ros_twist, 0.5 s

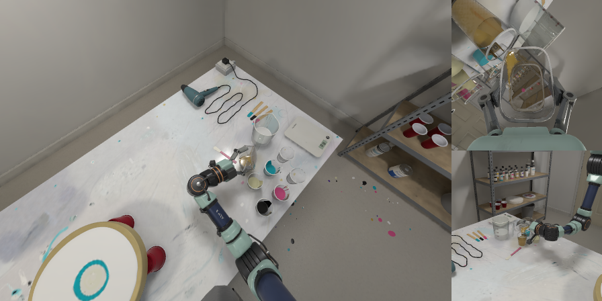R 334 -255 156, -19 -96 -23, 65 -30 70, 80. Base. Head -44 67. Camera 242 -41 746, 28 -27 -92, -70 -72 0

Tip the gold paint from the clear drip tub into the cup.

twist: {linear: {x: 0.003, y: 0.003, z: -0.002}, angular: {x: -0.06, y: 0.06, z: 0.00}}
gripper: {position: 0.078}
cmd_vel: {linear: {x: 0.000, y: 0.000}, angular: {z: 0.000}}
head: {pan: 0.00, tilt: 0.00}
